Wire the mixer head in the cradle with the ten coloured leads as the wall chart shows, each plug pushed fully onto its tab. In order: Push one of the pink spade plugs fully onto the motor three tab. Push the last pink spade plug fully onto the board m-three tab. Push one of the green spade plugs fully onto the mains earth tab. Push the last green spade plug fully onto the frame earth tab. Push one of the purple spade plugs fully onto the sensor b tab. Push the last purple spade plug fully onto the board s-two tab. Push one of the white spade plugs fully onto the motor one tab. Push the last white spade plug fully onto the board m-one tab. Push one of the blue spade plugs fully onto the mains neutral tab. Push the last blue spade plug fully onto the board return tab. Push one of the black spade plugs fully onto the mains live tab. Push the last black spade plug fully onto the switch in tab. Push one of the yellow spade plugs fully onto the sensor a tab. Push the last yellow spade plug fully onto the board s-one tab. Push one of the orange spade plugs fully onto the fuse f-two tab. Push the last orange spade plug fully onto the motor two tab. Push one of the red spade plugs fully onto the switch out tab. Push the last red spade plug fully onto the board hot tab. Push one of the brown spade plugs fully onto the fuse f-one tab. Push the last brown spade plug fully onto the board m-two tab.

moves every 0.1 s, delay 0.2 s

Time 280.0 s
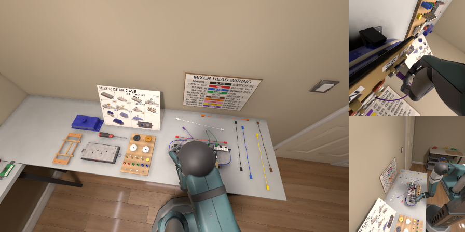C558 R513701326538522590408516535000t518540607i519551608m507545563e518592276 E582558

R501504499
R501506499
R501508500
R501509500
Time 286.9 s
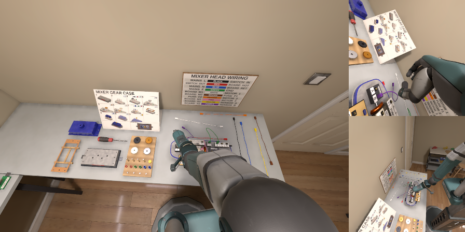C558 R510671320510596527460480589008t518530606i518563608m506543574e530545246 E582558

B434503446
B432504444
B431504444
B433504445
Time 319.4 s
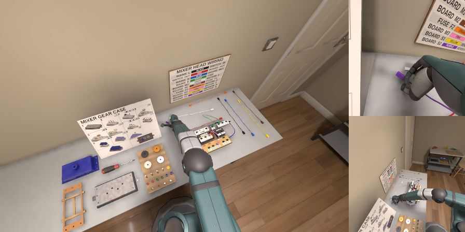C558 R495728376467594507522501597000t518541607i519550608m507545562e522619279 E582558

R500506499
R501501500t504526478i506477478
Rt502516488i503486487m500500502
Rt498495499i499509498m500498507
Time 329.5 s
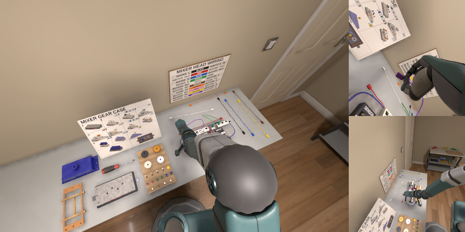C558 R517679341522588543449473582000t517541607i519551609m506545562e529559260 E582558

R535504473512491474500
R541505476511494474500
R542508481510497476500
R538511485508499479500
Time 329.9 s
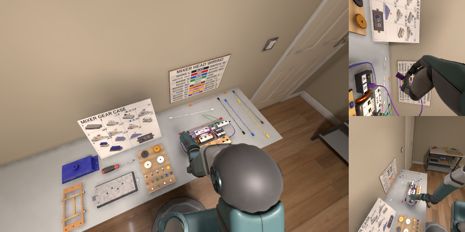C558 R528679329542566563427483566000t517541607i519551609m506545562e532560261 E582558

R530514489506500483500
R522517492504500488500t505525479i506476478
R514516495502501493500t504522483i505479482m500500499
R506513498501500497500t503519487i504482486m500501498
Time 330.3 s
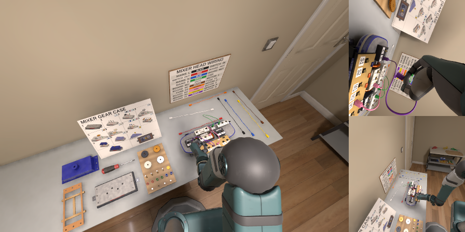C558 R545683322557541571422500563000t517541607i519551609m506545562e539571270 E582558

R502508499t502515490i503485489
Rt502514491i503486490
Rm500499501
hold
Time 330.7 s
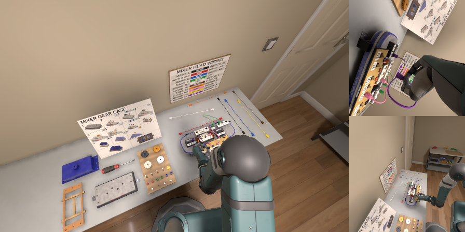C558 R547688321559537572422503563000t517541607i519552609m506546561e540575272 E582558

hold
R500500500500500500500m500500501
R500504500501500499500
R500508500502499498500
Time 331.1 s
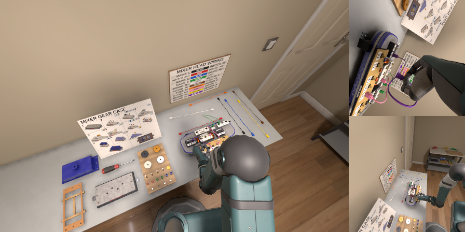C558 R547688321559537572422502563000t517541607i519552609m506545562e540575272 E582558

R500513500502499497500
R500517500503499497500
R500518499503499497500
R500516499
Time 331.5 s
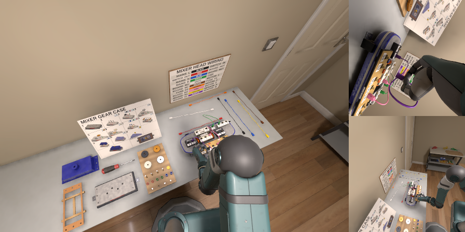C558 R548692322560533573422503562000t517541607i519552609m506545562e540580274 E582558

R500514499
R500511500
R500508500
R499507500
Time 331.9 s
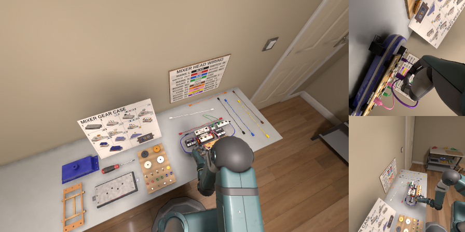C558 R548698321560530574422504562000t517541607i519552609m506545562e540589277 E582558

R499506500
R500505499
R500504499500500500500t502515490i503485489
Rt503518487i504483486
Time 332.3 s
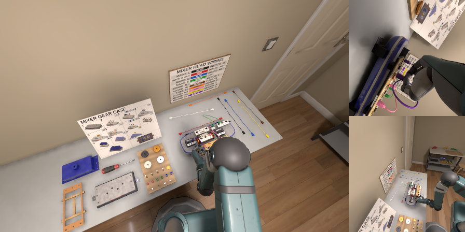C558 R547701322560530574421503562000t517541607i519552609m506545562e540592278 E582558

Rt504520485i505480484
Rt504523482i505478481
Rt505525480i506477479
Rt505527477i507475476
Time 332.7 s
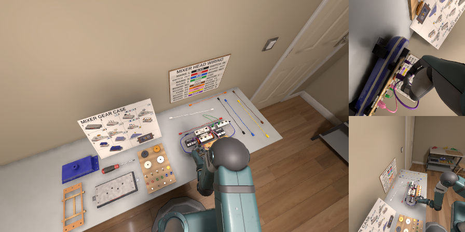C558 R547701322560530574421503562000t517541607i519552609m506545562e540593279 E582558

hold
hold
hold
R501504500
R501506500
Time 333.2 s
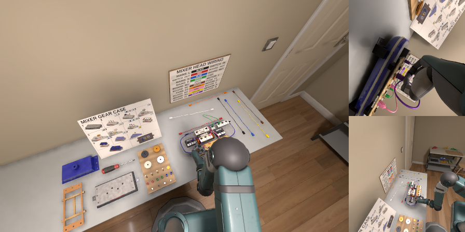C558 R547701322560530574421503562000t517541607i519551609m506545562e540593279 E582558

R501507499
R501509499
R501510500
R501511499
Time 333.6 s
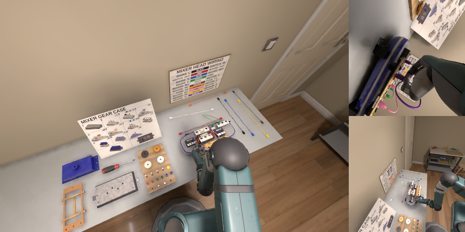C558 R548702322560529575421503562000t517541607i519552609m506545562e540594279 E582558

hold
hold
hold
R500510499
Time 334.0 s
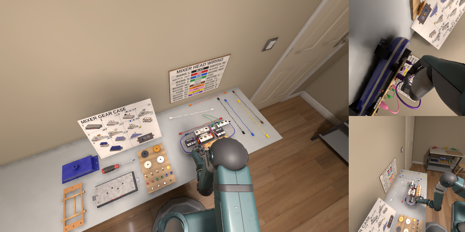C558 R548703322560530575422503562000t517541607i519551609m506545562e540595280 E582558

R500512499
R500513499
R500512499
R501508499
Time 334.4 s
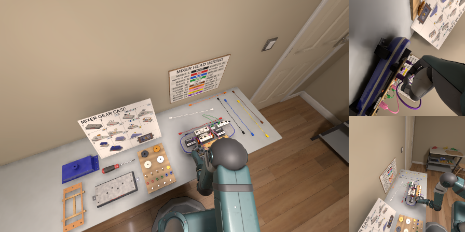C558 R547703323560529575421502562000t517541607i519551609m506545562e540596280 E582558

R501503499
R501500499
R500497499500500499500
hold
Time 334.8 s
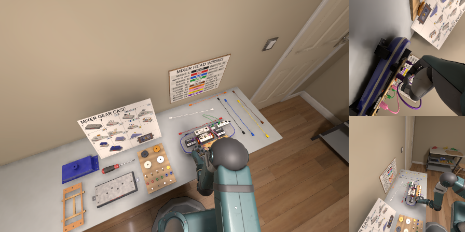C558 R548703322560530574422503562000t517541607i519551609m506545562e540594279 E582558

R500498500t505525479i506476478
R501499500t505526479
R500500500t505527477i506475476
R500501500
hold
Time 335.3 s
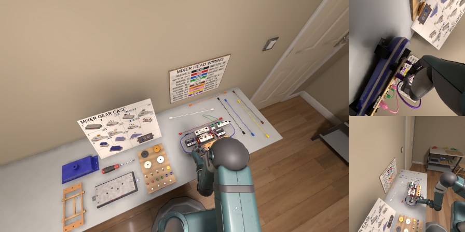C558 R548702321560530574421504562000t517541607i519551609m506545562e540594279 E582558

Ri506475476
Rt504524481i505477480
Rt504521484i505480483m500501498
Rt503517488i504483487
Rt502514491i503486490m500500499
hold
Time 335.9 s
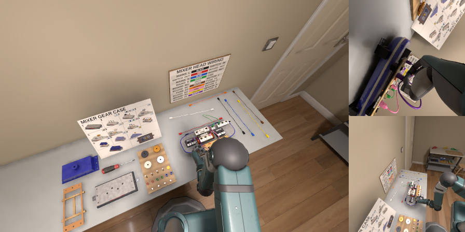C558 R548703322560530574421504562000t517541607i519551609m506546561e540594279 E582558

Rm500499501
hold
Rm500500501
Rt502514491m500500501
Rt501508494i502493493m500500503
Rt501497498i500504497m500497506
Rt500491500i499511499m500498512
Rt500489501i499512500
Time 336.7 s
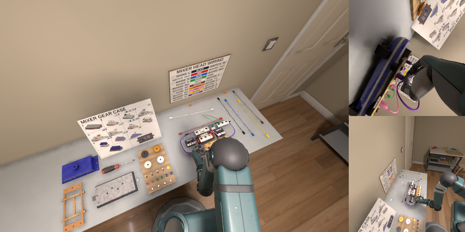C558 R548703321560530574421504562000t517540607i519552608m506545563e540594279 E582558

Rt500491501i499509501
Rt500497500i499503500
hold
R499499498
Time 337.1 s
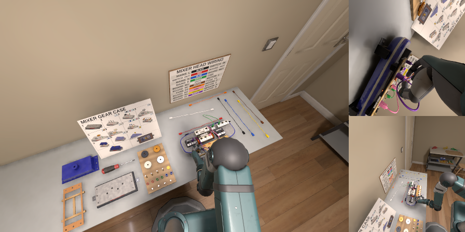C558 R548703322560530574421504562008t518530607i518564608m506543574e540594279 E582558

R496496494500499500500
R492490491500498501500
R489481492499498503500
R489472495497500507500
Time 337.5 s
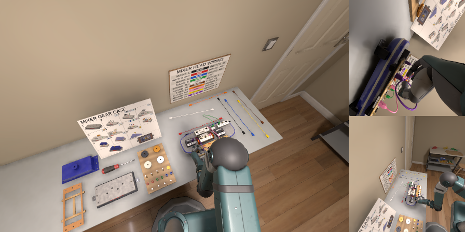C558 R546702320559530575421504561008t518531606i518564608m506543574e539594279 E582558

R493464495494503514500
R497461493491507520500
R500465493489510523500
R502472496489512525500
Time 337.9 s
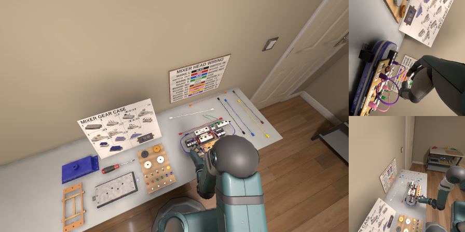C558 R543689317555543571422496563008t518531606i518564608m506543574e537579274 E582558

R503478500490514525500
R503483503490514524500
R503485504491514522500
R504486504492514520500
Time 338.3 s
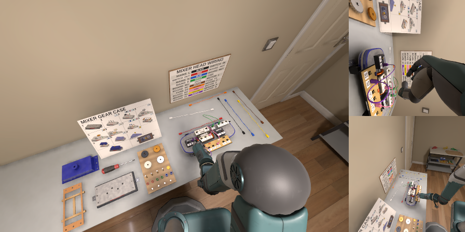C558 R543679315545572553439481577008t518531606i518564608m506543574e539558260 E582558

R504488504492513518500
R503490504493512516500
R502491503495511513500
R502492502496510511500
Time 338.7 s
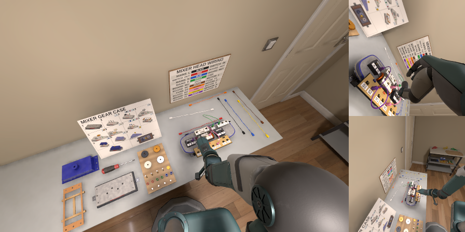C558 R544674316531588535463477590008t518531606i518564608m506543574e541549251 E582558

R502493502496508510500
R502494502496507508500
R502496501497505506500
R501497500499504504500
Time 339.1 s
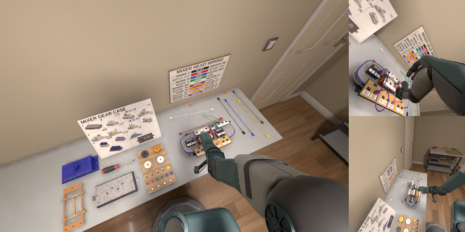C558 R544672317520594526479479595008t518531606i518564608m506543574e541545246 E582558

hold
hold
hold
B503500503
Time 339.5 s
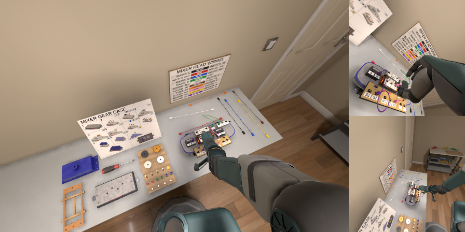C558 R544670317517596523485479597008t518531606i518564608m506543574e542544244 E582558

B510500510
R501500500 B520500521
B530501531
B539501541
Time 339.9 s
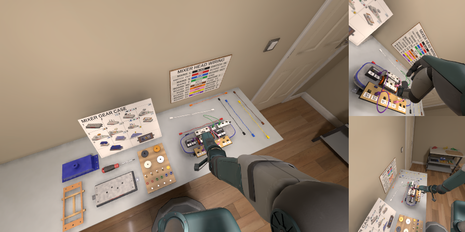C558 R545670317517596523484479597008t518531606i518564608m506543574e543544245 E582558

R500500500 B547502549
B554503556
R500500501 B559503562
B564504565
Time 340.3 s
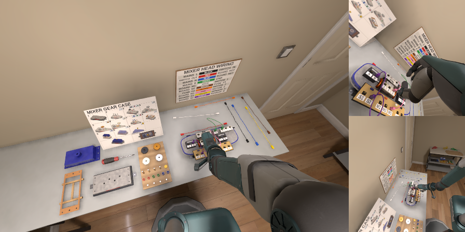C558 R544670317517596523484479597008t518531606i518564608m506543574e540544244 E582558

B568504570
R499501500 B569505571
B569505571
R499500500 B568505569
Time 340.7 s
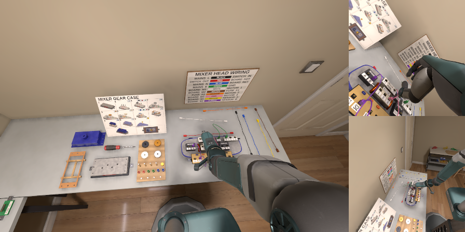C558 R544670317517596523484479597008t518531606i518564608m506543574e539544244 E582558

B565504565
B561504562
B556503557
B549503549
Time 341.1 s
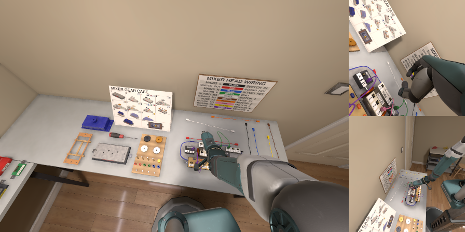C558 R544671317517596523484479597008t518531606i518564608m506543574e539544244 E582558

B541502541
B532502532
B522501522
R499500500 B512501512
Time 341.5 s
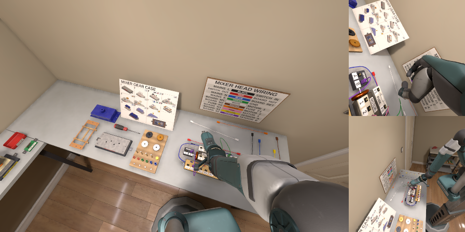C558 R544671317517596523484479597008t518531606i518564608m506543574e540544244 E582558

R500500499
hold
hold
hold
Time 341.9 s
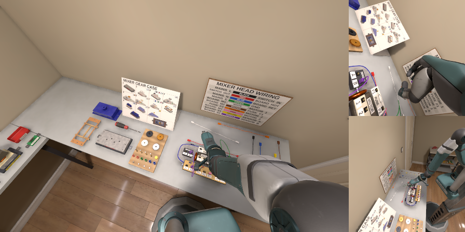C558 R544671317517596523484479597008t518531606i518564608m506543574e542544245 E582558

hold
hold
hold
R501502509499502503500t500501500i500499500 B500500500
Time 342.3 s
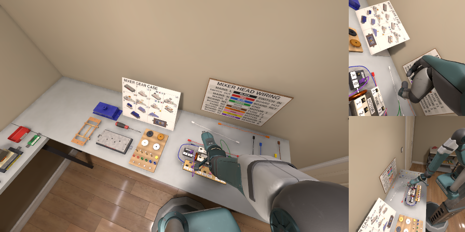C558 R544671317517596523484479597008t518531606i518564608m506543574e542544245 E582558

R501505519499505506500t500506498i501494498m500500498
R502508532498508509500t500503499i500497499m500501500
R503510540497510511500t501511495i502491495m500500498
R503512547497512513500t500501500i500498500m500500501
